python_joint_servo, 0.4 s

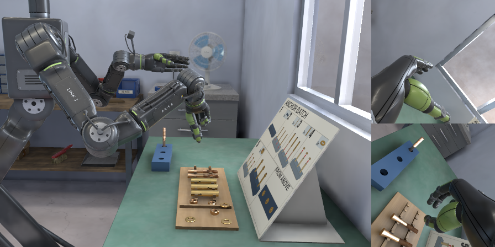R joints 30 30 -12 98 64 -89 -58, 506 -210 131, 24 -3 -97, 22 98 2, 22, tips 15 28 124, 24 65 125, 6 65 126, -10 40 66, -22 39 60. L joints 33 29 -44 135 -18 -75 135, 505 74 355, 73 -67 -10, -68 -73 -5, 96, tips 15 12 123, 21 -106 124, 4 -106 125, -13 -107 122, -28 -104 102. Torso joints 440. Base. Camera 186 -1312 441, 24 94 -23, 97 -24 2
right.servo_j([0.530, 0.522, -0.213, 1.713, 1.119, -1.549, -1.011])
right.gripper.move(0.022)
right.move_thumb(0.015, 0.028, 0.124)
right.move_index(0.024, 0.065, 0.125)
right.move_middle(0.006, 0.065, 0.126)
right.move_ring(-0.010, 0.040, 0.066)
right.move_little(-0.022, 0.039, 0.060)
left.servo_j([0.584, 0.500, -0.772, 2.355, -0.313, -1.308, 2.354])
left.gripper.move(0.096)
left.move_thumb(0.015, 0.012, 0.123)
left.move_index(0.021, -0.106, 0.124)
left.move_middle(0.004, -0.106, 0.125)
left.move_ring(-0.013, -0.107, 0.122)
left.move_little(-0.028, -0.104, 0.102)
torso.move(0.440)
base.move(0.000, 0.000, 0.000)

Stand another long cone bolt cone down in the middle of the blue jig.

right.servo_j([0.619, 0.497, -0.254, 1.356, 1.175, -1.593, -1.097])
right.move_thumb(0.015, 0.029, 0.125)
right.move_middle(0.007, 0.065, 0.125)
right.move_little(-0.021, 0.039, 0.060)
left.servo_j([0.584, 0.500, -0.772, 2.357, -0.313, -1.309, 2.354])
